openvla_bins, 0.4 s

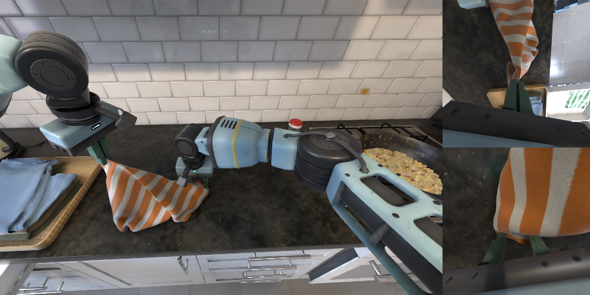R -82 134 579, 0 74 67, -100 -1 0, 42. L -275 24 378, -20 68 70, -35 62 -70, 2. Base. Head 0 42. Camera 1410, 0 -74 -67

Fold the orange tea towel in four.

128 128 128 128 128 128 90 128 128 128 128 128 128 4 128 128 128 128 128
